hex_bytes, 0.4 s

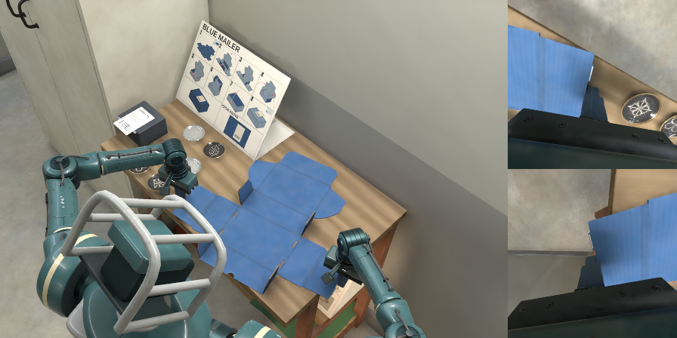R 243 1336 721, 0 100 1, -85 -1 53, 0. L -223 1326 1007, 0 100 0, -85 0 52, 0. Base. Camera 1340, 0 76 65, 100 0 0

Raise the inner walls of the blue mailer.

7FB81B74475A7FA803FFF7FB7B47918B7801800FF3800800800
